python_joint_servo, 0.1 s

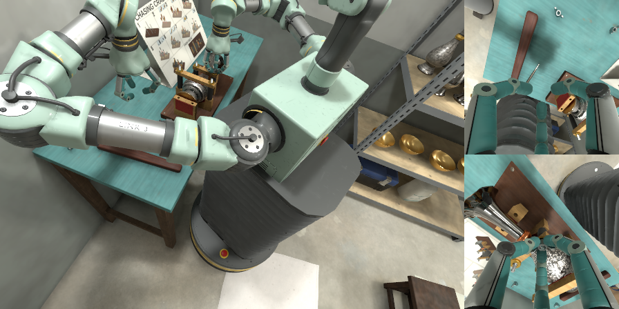R joints 94 30 -84 115 -124 119 94, 428 -104 951, 0 0 -100, -65 76 0, 10, tips 0 -12 146, 13 5 146, -12 7 146. L joints 110 53 -89 119 -114 122 18, 405 248 1028, 0 0 -100, 99 -13 0, 32, tips 0 25 132, 21 -12 133, -21 -12 133. Torso joints 307. Base. Camera -84 478 1522, 27 -50 -83, -71 -68 18
right.servo_j([1.636, 0.530, -1.458, 2.008, -2.166, 2.071, 1.648])
right.gripper.move(0.010)
right.move_thumb(0.000, -0.012, 0.146)
right.move_index(0.013, 0.005, 0.146)
right.move_middle(-0.012, 0.007, 0.146)
left.servo_j([1.918, 0.924, -1.554, 2.079, -1.981, 2.132, 0.311])
left.gripper.move(0.032)
left.move_thumb(0.000, 0.025, 0.132)
left.move_index(0.021, -0.012, 0.133)
left.move_middle(-0.021, -0.012, 0.133)
torso.move(0.307)
base.move(0.000, 0.000, 0.000)

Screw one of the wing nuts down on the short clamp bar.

right.servo_j([1.559, 0.515, -1.361, 2.005, -2.276, 2.202, 2.217])
right.gripper.move(0.000)
right.move_thumb(0.000, 0.002, 0.139)
right.move_index(-0.007, 0.001, 0.135)
right.move_middle(0.004, -0.003, 0.136)
left.servo_j([1.915, 0.924, -1.555, 2.079, -1.983, 2.130, 0.312])
left.move_thumb(0.000, 0.024, 0.132)
torso.move(0.308)
